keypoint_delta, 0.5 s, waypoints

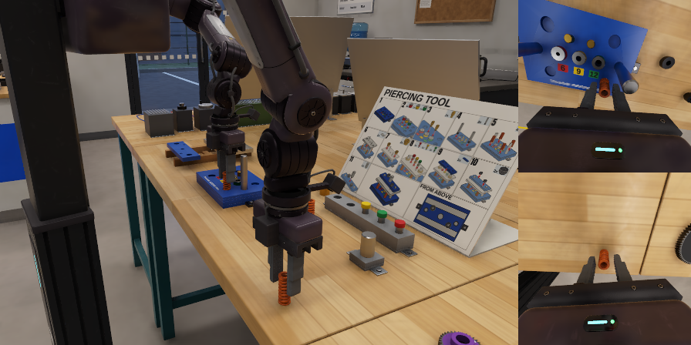R 38 362 534, 0 100 0, 56 0 -83, 34. L -83 337 951, 0 100 0, 55 0 -83, 29. Base. Camera 403, 0 33 94, 100 1 0

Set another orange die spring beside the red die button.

R500499501515501478485501522 L499500500498499504503499497 B500500500
